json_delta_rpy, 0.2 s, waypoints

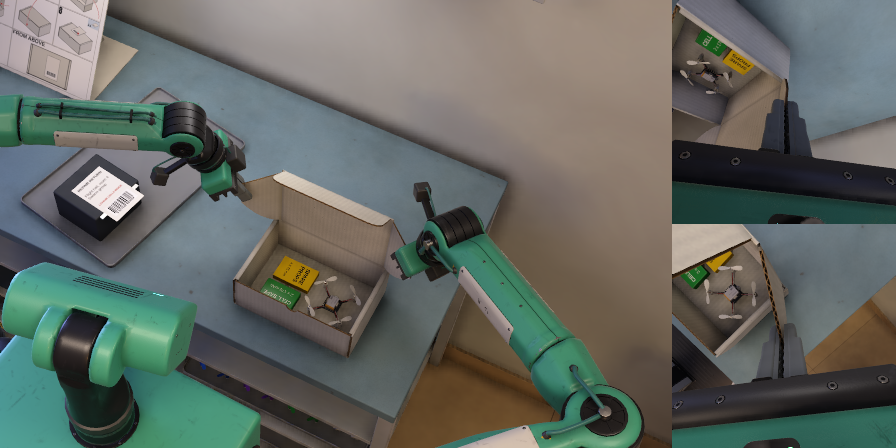R 623 -189 1008, 21 29 -93, 84 -55 2, 2. L 619 138 1001, 28 -37 -88, 82 58 2, 2. Base. Camera -258 -373 2356, 54 20 -82, 45 -89 8

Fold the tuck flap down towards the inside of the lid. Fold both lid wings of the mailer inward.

{"right": {"position": {"x": -13.9, "y": 10.5, "z": -1.0}, "rotation": {"roll": 0.4, "pitch": -0.4, "yaw": -14.0}, "grip": 0.00}, "left": {"position": {"x": -14.2, "y": -11.8, "z": -2.0}, "rotation": {"roll": -0.5, "pitch": -0.6, "yaw": 13.5}, "grip": 0.00}, "base": {"forward": -0.1, "left": -0.1, "turn_left": 0.0}}
